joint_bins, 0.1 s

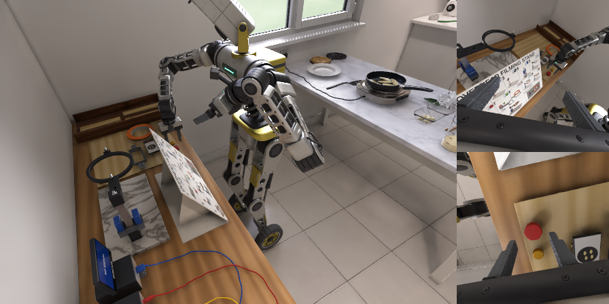R joints 67 48 -97 112 -114 74 -23, 366 -186 70, 0 0 -100, 100 1 0, 56. L joints 22 61 26 131 -67 92 -2, 327 237 446, 40 -70 -59, -84 -54 8, 110. Torso joints 477. Base. Camera 596 893 849, -35 -69 -64, -87 49 -5

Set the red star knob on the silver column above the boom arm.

127 127 127 126 127 127 128 129 128 128 128 128 128 128 128 255 128 128 128 128
